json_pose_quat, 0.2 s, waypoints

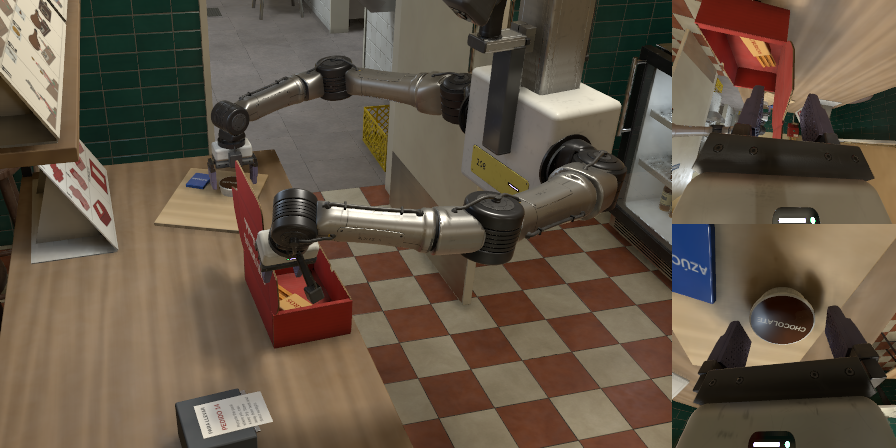R 545 -496 46, 0 0 -100, -99 12 0, 94. L 691 185 230, -6 -50 -86, 99 -12 0, 46. Base. Camera 1130 1274 1022, -38 -77 -51, -90 44 2
{"right": {"position": [0.545, -0.496, 0.046], "rotation": [0.000, 0.664, -0.748, -0.002], "gripper": 0.094}, "left": {"position": [0.691, 0.185, 0.230], "rotation": [0.174, 0.721, 0.641, -0.195], "gripper": 0.046}, "base": [0.000, 0.000, 0.000]}

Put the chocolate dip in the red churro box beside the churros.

{"right": {"position": [0.545, -0.496, 0.036], "rotation": [0.000, 0.661, -0.750, -0.001], "gripper": 0.069}, "left": {"position": [0.691, 0.186, 0.230]}}
